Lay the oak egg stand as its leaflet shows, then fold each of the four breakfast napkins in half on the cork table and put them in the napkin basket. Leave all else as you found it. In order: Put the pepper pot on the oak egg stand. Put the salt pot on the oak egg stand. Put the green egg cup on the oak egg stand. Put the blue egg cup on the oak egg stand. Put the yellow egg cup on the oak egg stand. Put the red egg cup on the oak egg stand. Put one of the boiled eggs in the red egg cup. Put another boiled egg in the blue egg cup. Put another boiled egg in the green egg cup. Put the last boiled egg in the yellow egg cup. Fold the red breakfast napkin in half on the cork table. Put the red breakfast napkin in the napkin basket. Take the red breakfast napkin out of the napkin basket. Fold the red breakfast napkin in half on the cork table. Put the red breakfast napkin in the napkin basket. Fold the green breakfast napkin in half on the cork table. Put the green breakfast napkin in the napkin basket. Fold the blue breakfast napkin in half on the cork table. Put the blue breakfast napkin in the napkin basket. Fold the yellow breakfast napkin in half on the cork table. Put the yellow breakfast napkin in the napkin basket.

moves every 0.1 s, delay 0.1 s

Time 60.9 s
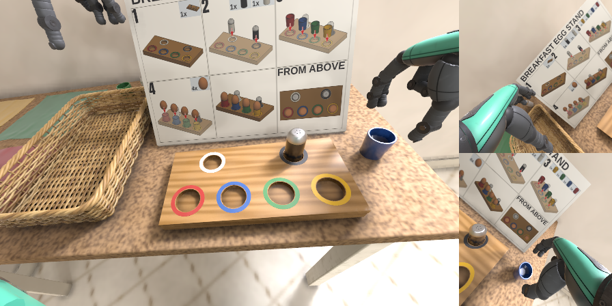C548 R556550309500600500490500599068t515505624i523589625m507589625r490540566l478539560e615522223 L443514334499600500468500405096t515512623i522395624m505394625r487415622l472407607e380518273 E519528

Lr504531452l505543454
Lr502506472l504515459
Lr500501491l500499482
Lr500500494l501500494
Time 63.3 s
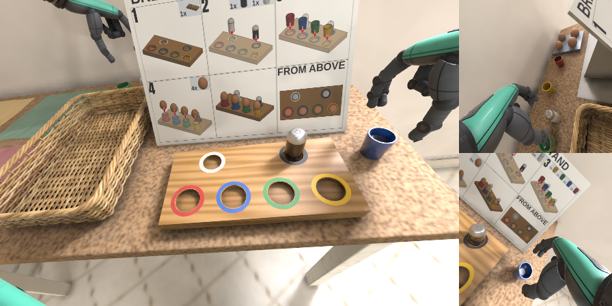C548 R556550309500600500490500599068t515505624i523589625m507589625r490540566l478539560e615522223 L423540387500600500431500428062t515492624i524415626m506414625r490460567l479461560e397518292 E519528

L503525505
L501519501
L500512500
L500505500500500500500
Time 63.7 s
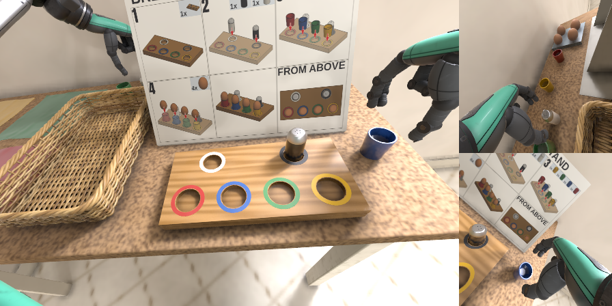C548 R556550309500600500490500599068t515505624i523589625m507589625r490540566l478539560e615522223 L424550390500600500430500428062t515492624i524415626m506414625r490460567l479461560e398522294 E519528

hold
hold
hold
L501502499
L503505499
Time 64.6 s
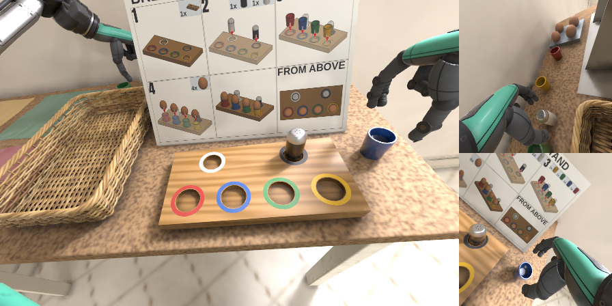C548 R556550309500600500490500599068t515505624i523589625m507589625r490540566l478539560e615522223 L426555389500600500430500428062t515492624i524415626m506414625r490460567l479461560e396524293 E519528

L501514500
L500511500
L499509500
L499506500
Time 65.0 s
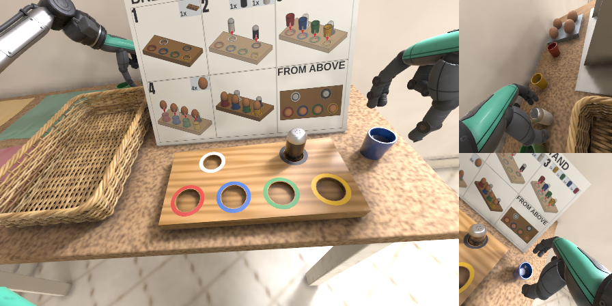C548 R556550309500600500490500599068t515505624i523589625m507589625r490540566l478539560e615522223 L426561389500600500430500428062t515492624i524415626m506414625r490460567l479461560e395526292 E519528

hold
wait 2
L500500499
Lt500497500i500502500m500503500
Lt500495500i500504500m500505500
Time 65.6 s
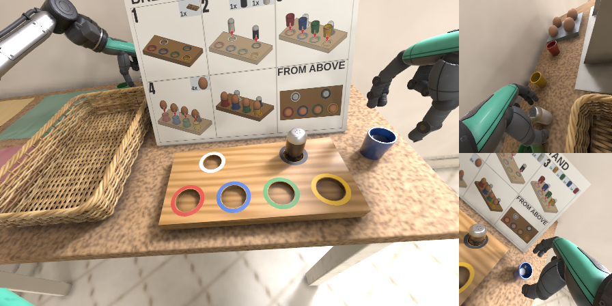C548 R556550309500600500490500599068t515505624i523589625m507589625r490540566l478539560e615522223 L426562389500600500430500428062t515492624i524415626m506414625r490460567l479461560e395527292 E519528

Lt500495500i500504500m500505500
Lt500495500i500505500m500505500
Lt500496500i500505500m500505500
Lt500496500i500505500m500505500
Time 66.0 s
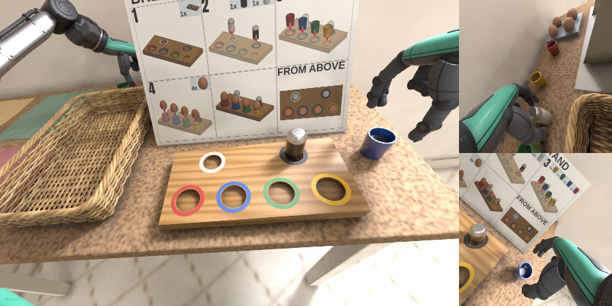C548 R556550309500600500490500599068t515505624i523589625m507589625r490540566l478539560e615522223 L426562389500600500430500428052t515487624i524419626m506420625r490460567l479461560e395527292 E519528

Lt500496500i500505500m500505500
Lt500496500i500505500m500505500
Lt500496500i500506500m500505500
Lt500496500i500506500m500505500
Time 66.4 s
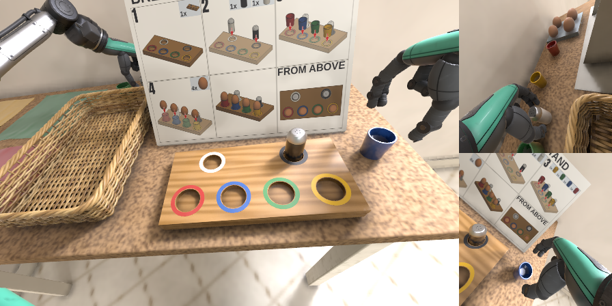C548 R556550309500600500490500599068t515505624i523589625m507589625r490540566l478539560e615522223 L426562389500600500430500428041t515482624i524426626m506426625r490460567l479461560e395527292 E519528

Lt500496500i500506500m500505500
Lt499496500i500506500m500505500
Lt499496500i500506500m500505500
Lt500496500i500501500m500505500
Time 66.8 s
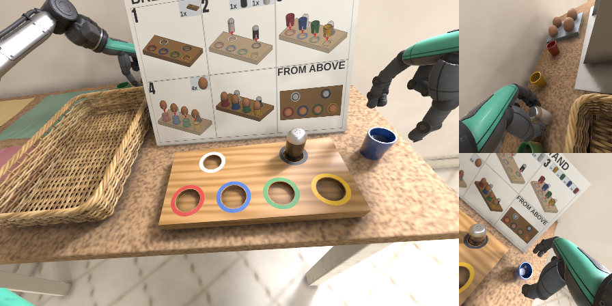C548 R556550309500600500490500599068t515505624i523589625m507589625r490540566l478539560e615522223 L426562389500600500430500428030t515477624i524433626m506432625r490460567l479461560e395527292 E519528

Lt500499500i500502500m500501500
Lt501493499i499504499m500502499r500500499l500500499
Lt501488497i499507498m500505497r500500497l500500497
Lt501489498m500505498
Lt501488497i499508498m500506498r500500497l501500497
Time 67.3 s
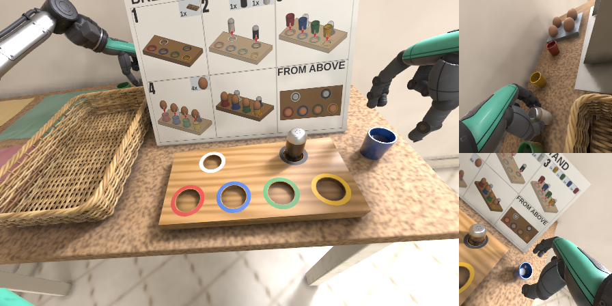C548 R556550309500600500490500599068t515505624i523589625m507589625r490540566l478539560e615522223 L426562389500600500430500428025t515475624i524435626m506435625r490460565l479461558e395527292 E519528

Lr500500497l501500497
Lr500500497
Lr500500497l500500498
Lt501487497r500500497l500500498
L500499500l500500498
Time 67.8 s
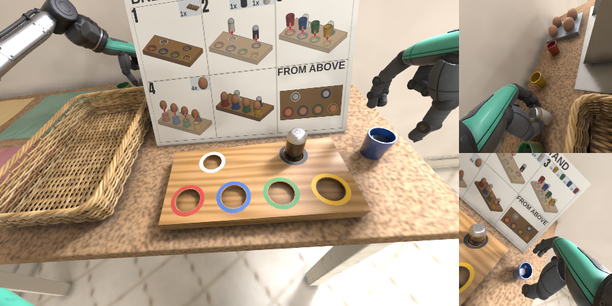C548 R556550309500600500490500599068t515505624i523589625m507589625r490540566l478539560e615522223 L426562389500600500430500428025t515475624i524435626m506435625r490460560l479461554e395527292 E519528

Li499508498m500506498r500499498l500499498
L500495500r500499498
L500488499t501486497e501492501
L501479499r499499499l500499499
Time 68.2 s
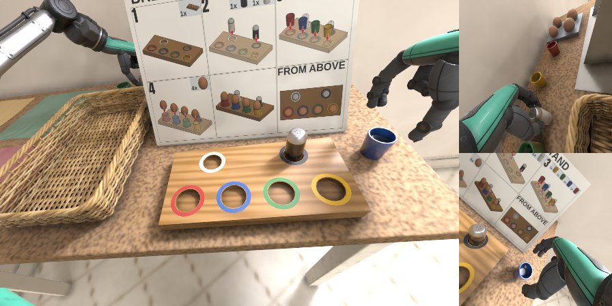C548 R556550309500600500490500599068t515505624i523589625m507589625r490540566l478539560e615522223 L426561389500600500430500428025t515475624i524435626m507435625r491460558l479460552e395526292 E519528

L500470500i498508498m499507498
L500464498t502484496i498509497r499499499l500499499
L500459495r500498499
L500462485m500507497
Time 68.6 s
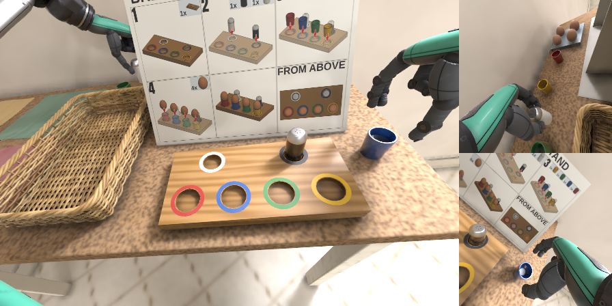C548 R556550309500600500490500599068t515505624i523589625m507589625r490540566l478539560e615521223 L426548389500600500430500428025t515475624i524436626m506436625r490459557l478459551e397522293 E519528

L499471472
L498482462
L498491457
L498497455
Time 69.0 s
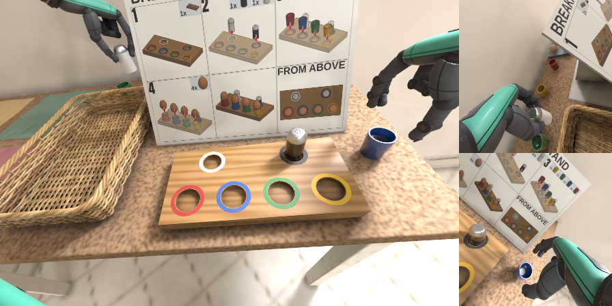C548 R556550309500600500490500599068t515505624i523589625m507589625r490540566l478539560e615522223 L425537376500600501430500428025t515475624i524436625m506436625r490457556l478459551e390520287 E519528

L498499455
L498500455
L498500454
L498499454
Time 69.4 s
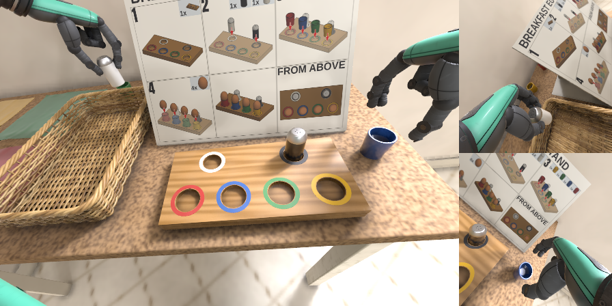C548 R556550309500600500490500599068t515505624i523589625m507589625r490540566l478539560e615522223 L424537359500600501431501428025t515475624i524436625m506436625r490457556l478459551e378525273 E519528

L498499454
L499499455
L500500455e489513470
Re500495498 L503500455499501499500e492514473
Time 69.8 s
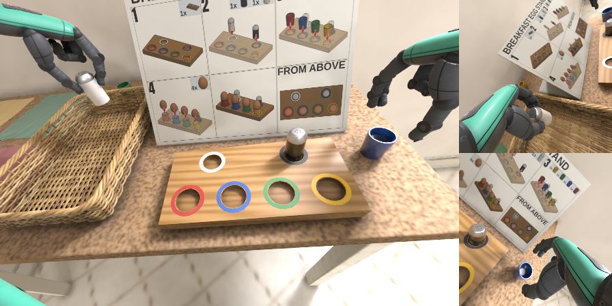C548 R556550309500600500490500599068t515505624i523589625m507589625r490540566l478539560e615522223 L423536337499600501431501428025t515475624i524436625m506436625r490457556l478459551e371529258 E519528

L508500456499502499500e494514476
L517499459499503500500e497510482
L526501464499504500500
L534501471499504500500
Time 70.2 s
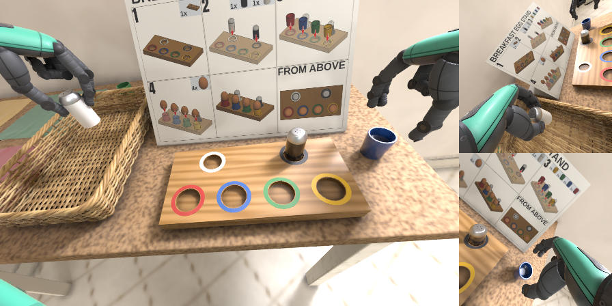C548 R556550309500600500490500599068t515505624i523589625m507589625r490540566l478539560e615520223 L428537319499600501429501430025t515475624i524436625m506436625r490457556l478459551e369535248 E519528

L539501478499504499500
L542501483499504499500
L543501485499505500500
L544502488499505500500
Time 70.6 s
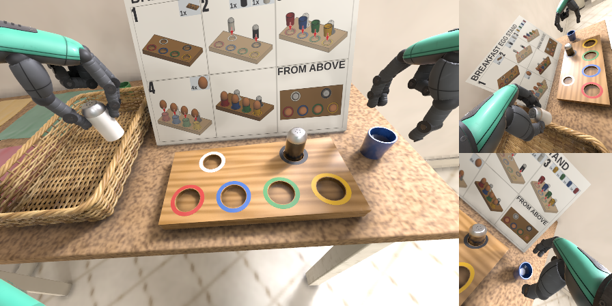C548 R556550309500600500490500599068t515505624i523589625m507589625r490540566l478539560e615520223 L444537310500600501425500434025t515475624i524436625m506436625r490457556l478459551e369534249 E519528

L544504492499504499500
L544507495500503499500
L544509499500503500500
L543510501500503500500
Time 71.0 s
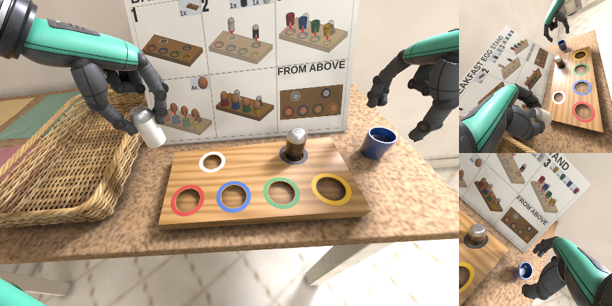C548 R556550309500600500490500599068t515505624i523589625m507589625r490540566l478539560e615520223 L463540306500600500421500439025t515475624i524436625m506436625r490457556l478459551e372528261 E519528

L542513502500503499500e518487531
L534518502e515491523
L521523502e509498512
L510524501e502504504
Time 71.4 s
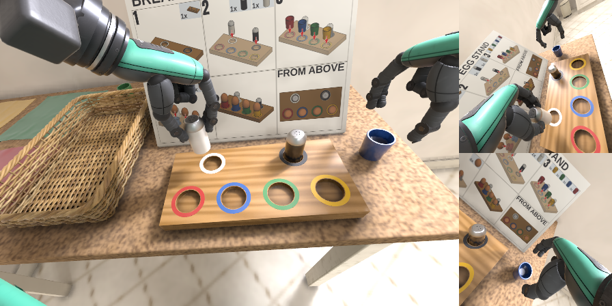C547 R556551309500600500490500599068t515505624i523589625m507589625r490540566l478539560e615520223 L480548307500600499419499442025t515475624i524436625m506436625r490457556l478459551e379523275 E519528

L503520501e498505499
L500513500e498503497
hold
hold
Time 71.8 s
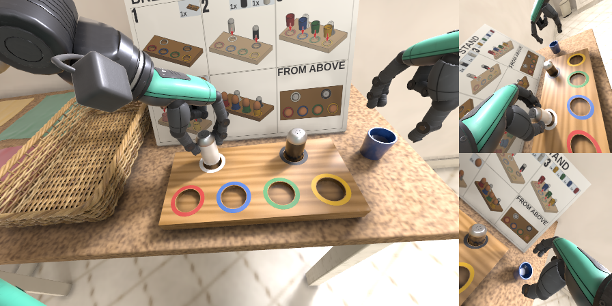C548 R556550309500600500490500599068t515505624i523589625m507589625r490540566l478539560e615520223 L481555307500600500419500441025t515475624i524436625m506436625r490457556l478459551e380525275 E519528

hold
hold
L500501500
L499502500
L499503500
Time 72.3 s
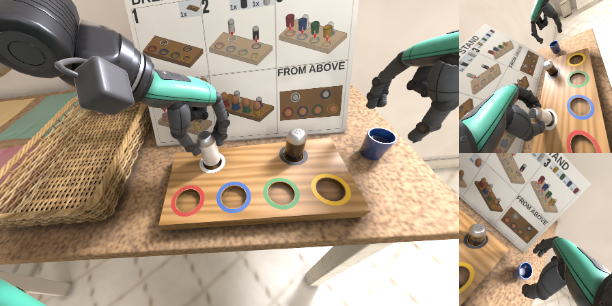C548 R556551309500600500490500599068t515505624i523589625m507589625r490540566l478539560e615520223 L481555307500600500419500441025t515475624i524436625m506436625r490457556l478459551e380525275 E519528

L500504500
L500506500
L500506500
L500506500
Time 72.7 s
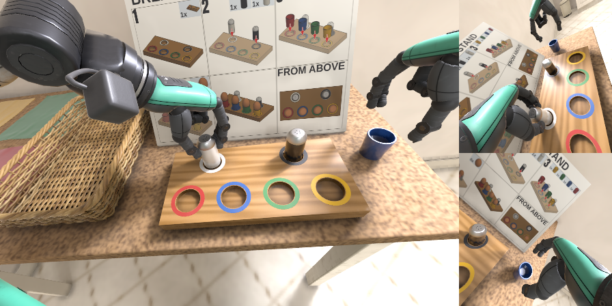C547 R556551309500600500490500599068t515505624i523589625m507589625r490540566l478539560e615520223 L481557308500600500419500441025t515476624i524436625m506436625r490457556l478459551e379525275 E519528

L500505500
L500503500
L499503500
L499503500
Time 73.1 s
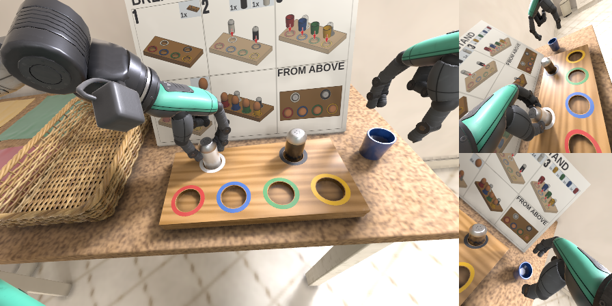C547 R556551309500600500490500599068t515505624i523589625m507589625r490540566l478539560e615520223 L481559308500600500419500441024t515475624i524436625m506436625r490457556l478459551e379526275 E519528

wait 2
L499502500t500492498i500504499m500503499
L499500500t500501500i500501500m500501500
Li500499500m500499500
Lt500501500i499498500m500498500
Lt500501500i500498500m500498500
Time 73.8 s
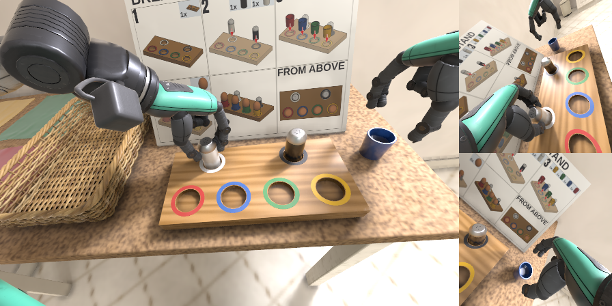C548 R556551309500600500490500599068t515505624i523589625m507589625r490540566l478539560e615520223 L481559308500600500419500441028t515477624i524434626m506435625r490457556l478459551e379526274 E519528

L500500500t500503500i500497500m500497500
Lt500508500i500490500m500490500r500500503l500500502
Lt500513500i500486500m500485500r500501504l500501503
Lt500516500i500483500m500482500r500503505l501502506
Li500487500m500487500r500502505l500501503
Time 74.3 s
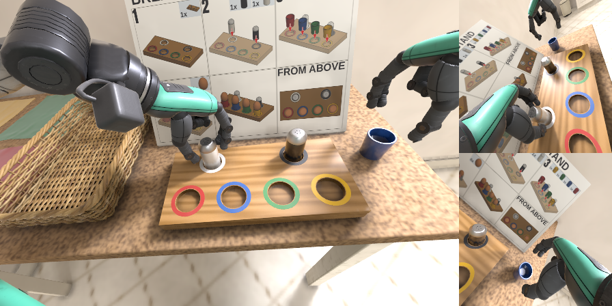C548 R556551309500600500490500599068t515505624i523589625m507589625r490540566l478539560e615520223 L481559308500600500419500441045t515484624i524424626m506425625r490458558l478459552e379526274 E519528

Lt500506500r500500504
L500497500r500499503l500500502
L500490499r500500502
L500482499r500500502
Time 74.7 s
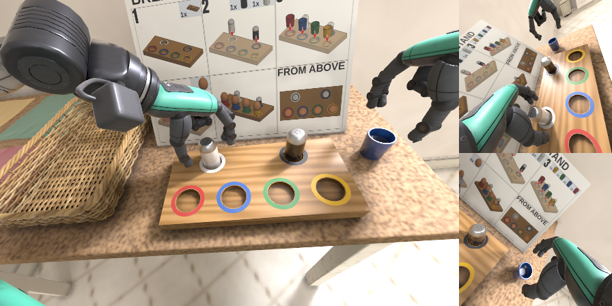C548 R556551309500600500490500599068t515505624i523589625m507589625r490540566l478539560e615520223 L481559308500600500419500441069t515496624i524411626m506412625r490459564l478460556e379526274 E519528

L500473500l500500502
L495469500r500500501
L483469501
L471474502l501501501
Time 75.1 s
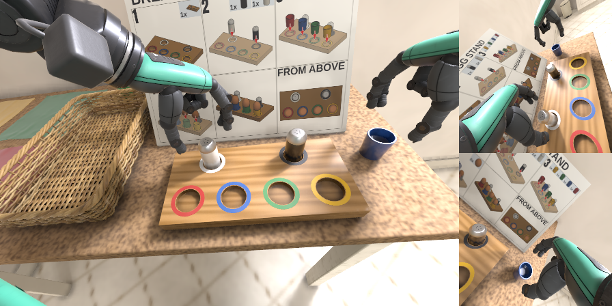C548 R556551309500600500490500599068t515505624i523589625m507589625r490540566l478539560e615520223 L480548308500600500419500441069t515496624i524411626m506412625r490459566l478460559e380524275 E519528

L461485503500499500500
L456495503
L454499503500499500500
L454499504500498501500e487516467
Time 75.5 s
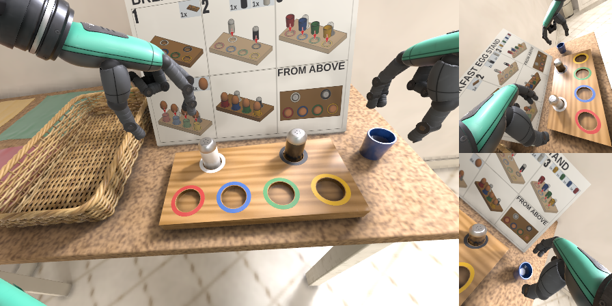C548 R556551309500600500490500599068t515505624i523589625m507589625r490540566l478539560e615520223 L465541309501600500420501441069t515496624i524411626m506412625r490459566l479461560e374527264 E519528

L454499504e491517471
R500500500 L455499505e493515474
L455499507500499500500e495512477
L456499512500498500500e498509484
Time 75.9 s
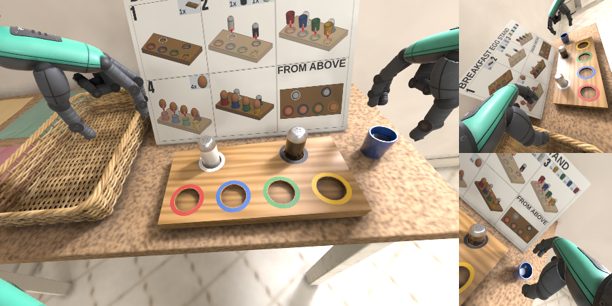C548 R556550309500600500490500599068t515505624i523589625m507589625r490540566l478539560e615520223 L445540311500600500421500439069t515496624i524411626m506412625r490459566l479461560e369534250 E519528

L460500520
L466501528
L473501535500499501500
L479500540
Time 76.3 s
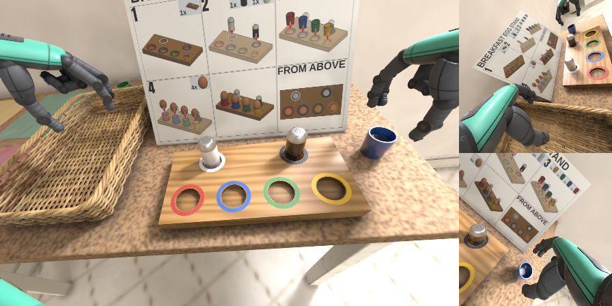C548 R556550309500600500490500599068t515505624i523589625m507589625r490540566l478539560e615520223 L428540319501600500422501438069t515496624i524411626m506412625r490459566l479461560e369536246 E519528

L484500543
L488500544
L489501544
L489500544
